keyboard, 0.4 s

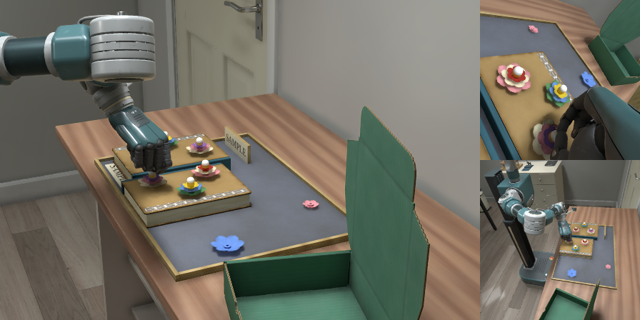R -174 647 1404, 2 100 1, 81 -1 -59, 0, tips 17 40 103, 20 51 105, 7 43 66, -10 40 59, -21 40 53. Base. Camera 1530, 0 40 92, 100 1 0

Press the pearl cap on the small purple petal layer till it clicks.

> d6 r33 s3 thumb -2 -13 7 index -3 14 7 middle 0 0 1 ring -1 1 2 little 0 0 2
